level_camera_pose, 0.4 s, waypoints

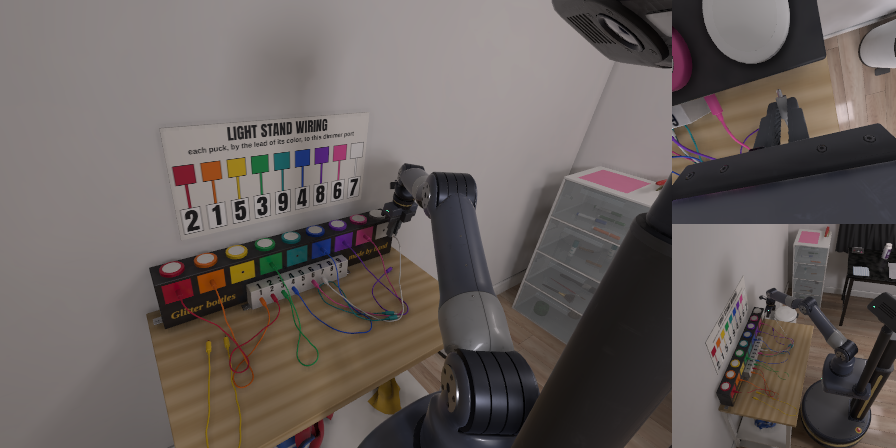R 224 587 1013, -11 98 15, 85 1 53, 11. Base. Camera 712, 3 49 87, 100 -5 0
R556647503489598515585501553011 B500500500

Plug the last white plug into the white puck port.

R555648505489598516585501553000
